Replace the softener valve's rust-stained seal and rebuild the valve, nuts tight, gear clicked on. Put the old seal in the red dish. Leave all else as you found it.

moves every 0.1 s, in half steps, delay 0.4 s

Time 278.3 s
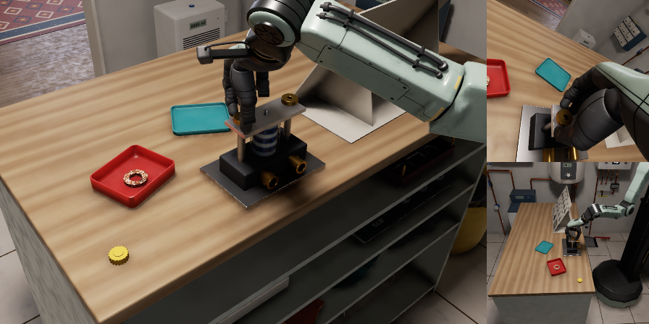C538 R503619435501600500472500596031t520531648i530581650m508581650r487548579e595583381

R500500500500436502500
R500500500498436502500
R500500500498436500500
R500500502498436500500
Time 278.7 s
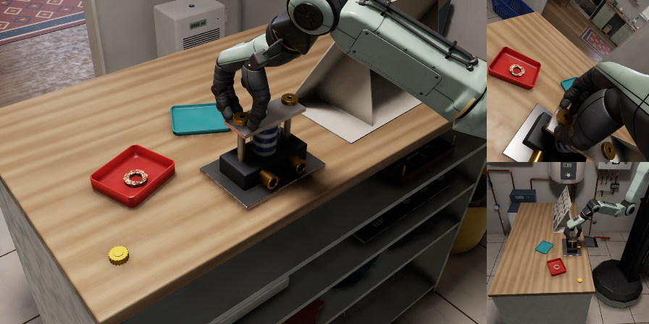C538 R503620435500600500429500570031t520531648i530581650m508581650r487548579e603585382

R500500502498434500500
R500500500498432502500
R500500500498430502500
R500500502498426500500
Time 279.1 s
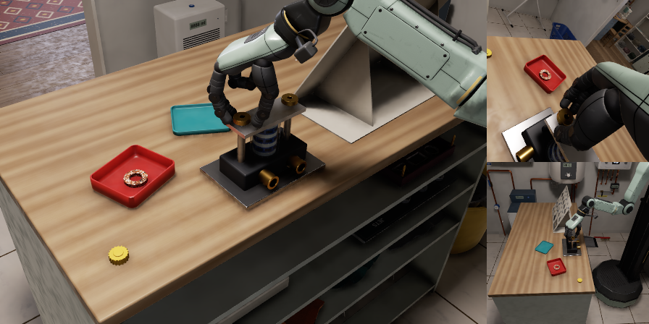C538 R503619435500600501404500528031t520531648i530581650m508581650r487548579e603585386

R500500500498420498500
R500500500498418500500t499502500i500498500m500497500
R500498500498414500500t499506500i500494500m500496500
R500498500498418498500t500509500i500491500m500495500
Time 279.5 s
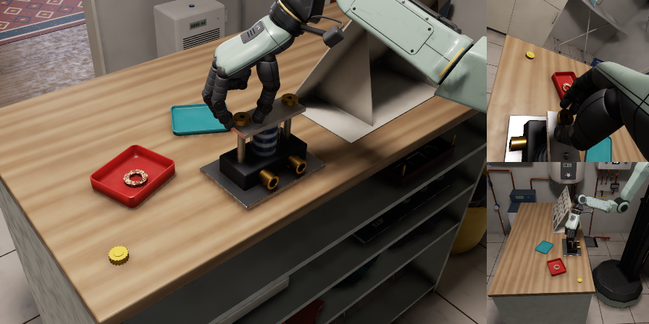C538 R503620435499600500401500484031t520531648i530581650m508581650r487548579e597582394

R500496500498440498500t500504500i500496500m500495500
R500498498498466500500t500499500i500500499m500499500
R500498498498496500500t501508497i499497498m500496498r500500498
R502498500500526498500t501518494i499492497m500493496r500500496
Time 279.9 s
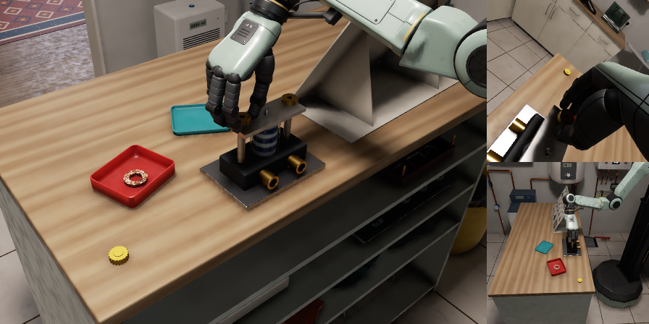C538 R503620435499600500434500425027t519533648i531579650m508578650r487548579e585573406

R502500500500556500500t501516495i499494498m500494497
R500498498500576500500t501515496i499493499m500493498r500500496
R500498498500584500500t502517495i498492498m499492497r500500497
R500498500500584500500t503519494i498491498m499490496r500500497
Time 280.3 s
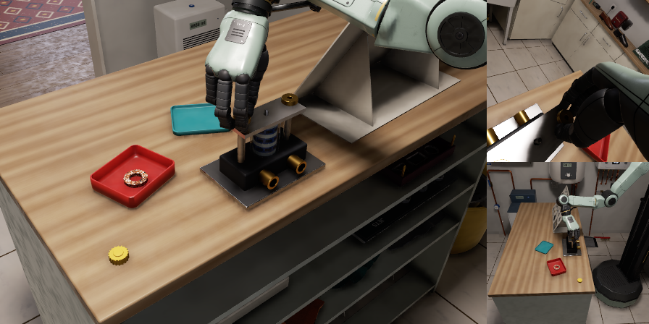C538 R503620435500600499457499410023t520535649i531576649m508576650r487548579e578567411

R500498500502582502500t503521494i498491497r500501497
R500498500502576502500i499490497m500489496r500501497
R500498500502572500500m500490496r500501497
R500500500502568500500
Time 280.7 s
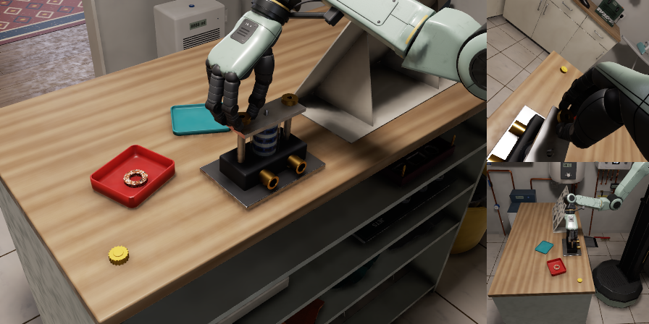C538 R503620435501600499418500442020t519537648i531575649m508576650r487548574e589576403

R500498500502566500500r500501498
R500498500502564500500
R500500500500564500500
R500498502500564500500r499501499
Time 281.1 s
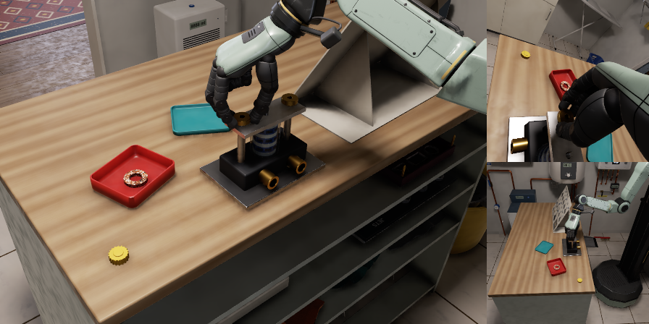C538 R503620435500600499400500498019t519537648i531575649m508576649r487550570e600583391

R500498502502562500500
R500498502502564500500
R500498502500566498500
R500498502500566498500
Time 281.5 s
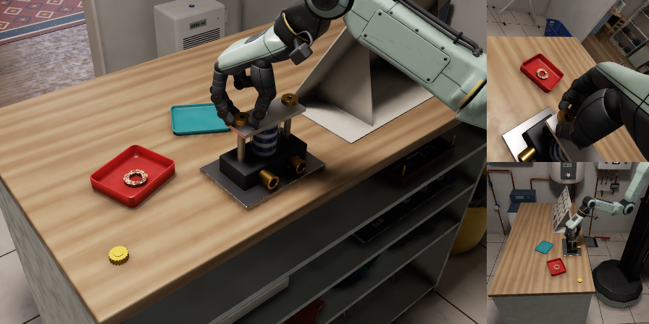C538 R503620435500600499411500546019t519537648i531575649m508576649r487550568e604586384

R500498502500566500500
R502498502500572500500
R502498502500576498500
R502500502500578498500
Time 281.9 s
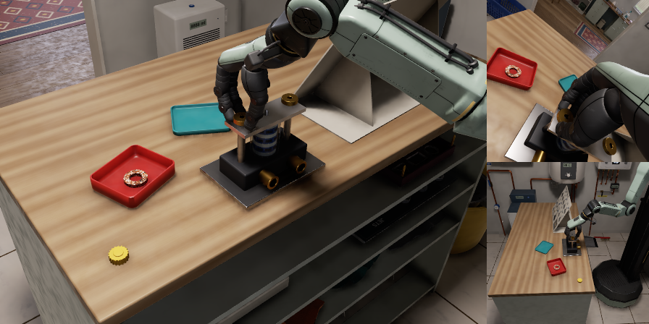C538 R503620435499600500443500582019t520537648i531575649m508575649r486551567e601585381

R502498502498584498500
R502498502498574498500t501511497i499495499m500496499
R502498502498552498500t500501500i500501500m500500501
Rt501500500m500501500
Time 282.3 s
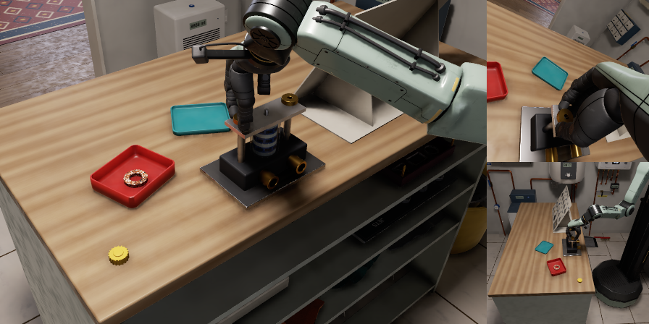C538 R503620435499600500494500600019t520537648i531575649m508575649r486551567e590582381

R504500503498492498500t501500500i500501500
R502500500498460498500t501500499i500501500m500501499
R502502500500434500500i500502500m500502500
R502502500500420500500t500498499i500504500m500504500
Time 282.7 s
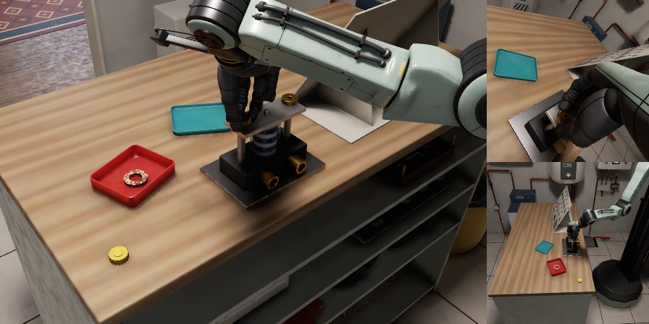C538 R503620435499600501545500590021t519536649i531575650m508576650r486551567e576575384

R504500499500418500500t499498500i500503500
R504500501500420500500
R500502500500426502500t499499500r500499502
R500502500500430502500i500501500r500498506
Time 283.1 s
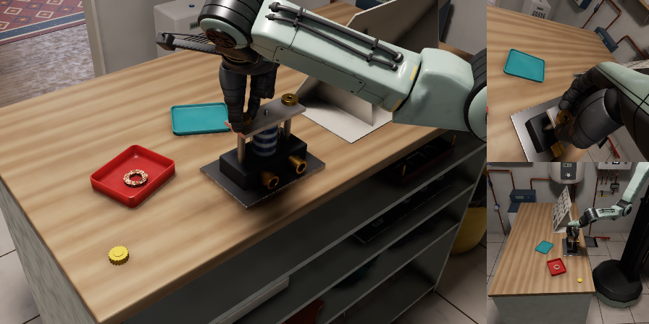C538 R503620435500600500521500598025t521533649i532577650m508577649r486551567e582578383

R500502500500432502500i499501500m500501500r501497508
R500500500500434502500r501498508
R500500498498434502500r500500506
R500500498498436502500r500500504
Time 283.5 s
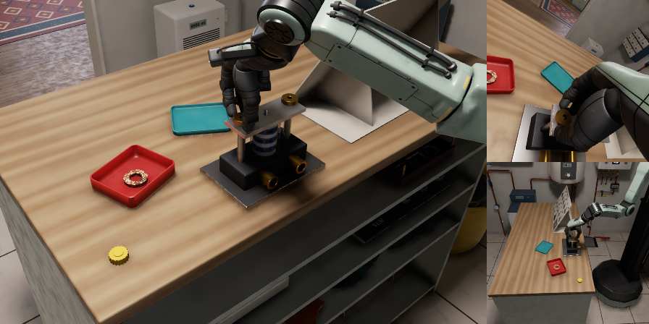C538 R503620435501600500462500593030t520531648i532580650m508580649r486551568e597584381

R500500500500436502500
R500500500500436502500
R500500500498436502500
R500500502498434500500
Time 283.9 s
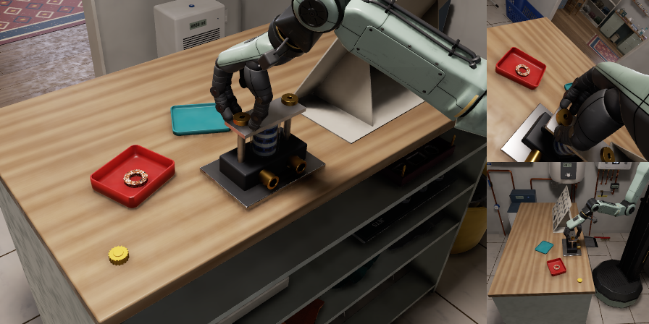C538 R503620435500600500422500563031t520531648i531581650m508581649r487548577e603586383

R500500502498432500500
R500500500498430500500
R500500500498426500500
R500500500498420500500
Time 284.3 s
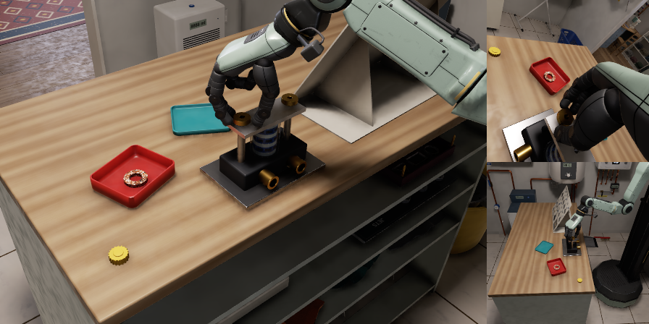C538 R503620435500600501402500519031t520531648i531581650m508581649r487548579e603585387

R500498500498418500500t500501500i500499500m500498500
R500498500498416500500t500505500i500495500m500495500
R500498500498416500500t500508500i500492500
R498498500498432500500t500503500i500496500m500496500
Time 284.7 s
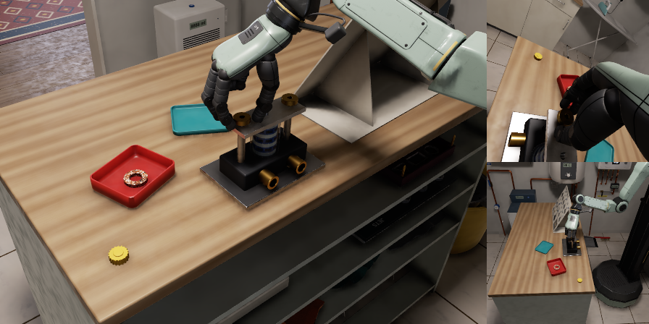C538 R503620435500600501404500474031t520531648i531581650m508581649r487548579e595580397

R500498498498458498500t500499500i500499500m501500500
R500498498498490498500t500506498i499496499m500498499r500500499
R502498500498520500500t501516496i499493498m500494498r500500497
R502498500500552500500t501517495m500493497r500500496
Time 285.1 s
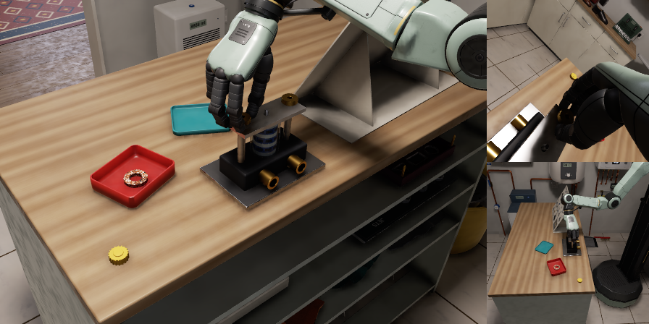C538 R503620435499600501444500417024t520535648i531577650m508577650r487548579e582571408

R500500498500574500500t501515496i499492498m500493498r500500496
R500500498500582500500t502515496i499491497m500492497r500500497
R500498498500584502500t502518495i498490497m499491497r500500497
R500498500502582502500t503521494i498489497m499489496r500501497
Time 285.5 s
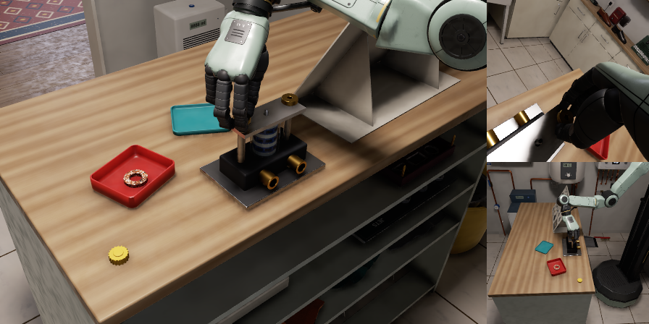C538 R503620435500600500453500412021t519536648i531576650m508576649r487548578e579568410

R500498500502578500500t503521493r500501497
R500498500502572500500r500501497
R500500500502570502500i498489496r500501497
R500498500502566500500
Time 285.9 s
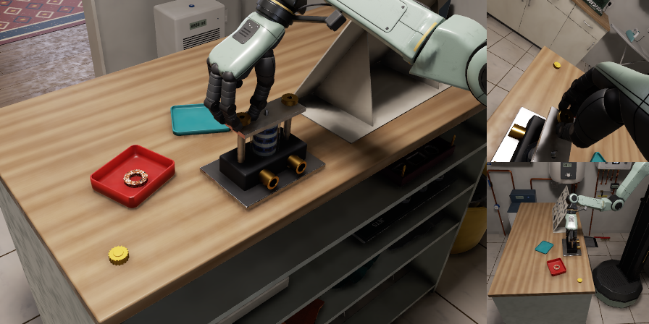C538 R503620435500600499412500453020t519537648i531575650m508576649r487548574e592578400

R500498500500564500500
R500500500500564500500r500502499
R500498502502564500500
R500498502502562500500
